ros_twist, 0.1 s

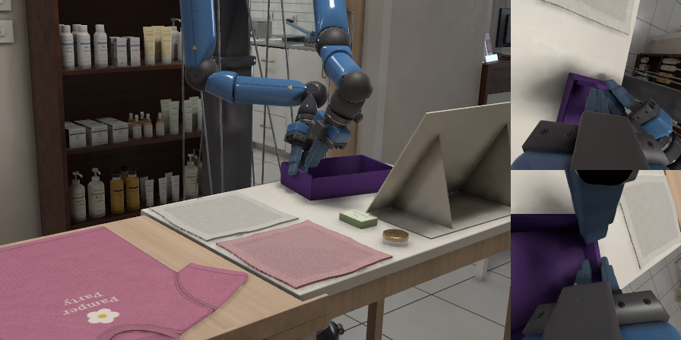R 397 -97 832, 34 -46 -82, -14 -89 44, 21. L 454 -96 874, -44 -18 -88, -89 0 45, 0. Base. Camera 1690 -1088 1272, -80 53 -26, 55 84 2

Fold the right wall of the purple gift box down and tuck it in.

right_twist: {linear: {x: 0.000, y: -0.001, z: 0.000}, angular: {x: 0.08, y: -0.01, z: -0.01}}
right_gripper: {position: 0.012}
left_twist: {linear: {x: 0.000, y: 0.000, z: 0.000}, angular: {x: 0.00, y: 0.00, z: 0.00}}
left_gripper: {position: 0.005}
cmd_vel: {linear: {x: 0.000, y: 0.000}, angular: {z: 0.00}}
